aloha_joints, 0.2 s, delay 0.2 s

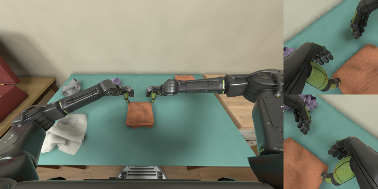R joints 94 34 -116 103 52 -38 81, 517 -53 864, -7 24 -97, 97 25 -1, 51, tips 15 14 125, 21 80 125, 4 80 126, -13 80 121, -27 83 109. L joints 59 39 -70 103 49 -60 53, 518 79 862, -8 -24 -97, -97 26 1, 51, tips 15 -14 124, 21 -80 125, 4 -80 125, -13 -80 121, -28 -82 109. Torso joints 402. Base. Head 0 48. Camera 103 0 1369, 67 0 -74, 0 -100 0
[1.027, 0.687, -1.215, 1.798, 0.856, -1.041, 0.920, 0.53, 0.015, -0.014, 0.124, 0.021, -0.080, 0.125, 0.004, -0.080, 0.125, -0.013, -0.080, 0.121, -0.028, -0.082, 0.109, 1.635, 0.597, -2.020, 1.790, 0.908, -0.663, 1.421, 0.53, 0.015, 0.014, 0.125, 0.021, 0.080, 0.125, 0.004, 0.080, 0.126, -0.013, 0.080, 0.121, -0.027, 0.083, 0.109, 0.402, 0.000, 0.000, 0.000, 0.002, 0.836]

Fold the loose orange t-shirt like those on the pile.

[1.025, 0.683, -1.219, 1.791, 0.858, -1.039, 0.912, 0.49, 0.015, -0.017, 0.124, 0.021, -0.078, 0.125, 0.004, -0.079, 0.125, -0.013, -0.079, 0.121, -0.028, -0.080, 0.109, 1.634, 0.581, -2.028, 1.768, 0.941, -0.649, 1.391, 0.49, 0.015, 0.018, 0.125, 0.021, 0.078, 0.125, 0.004, 0.078, 0.126, -0.013, 0.078, 0.121, -0.027, 0.081, 0.109, 0.402, 0.000, 0.000, 0.000, 0.005, 0.835]
